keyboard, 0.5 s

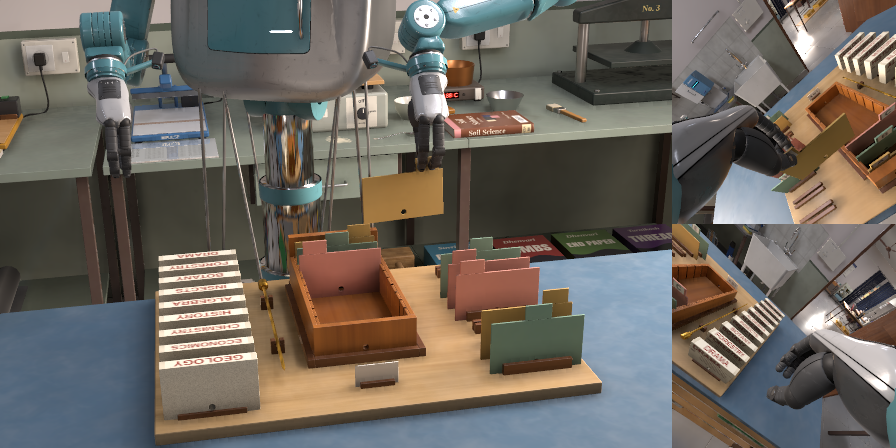R -351 448 1463, 0 100 0, 17 0 -99, 25, tips 15 27 125, 21 66 125, 4 67 125. L 129 452 1456, -3 100 1, -17 -1 98, 0, tips 16 -40 124, 21 -53 124, 4 -53 123. Base. Camera 690, -1 36 93, 100 3 0

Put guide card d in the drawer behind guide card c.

L> a82 f24 s54 i1 j2
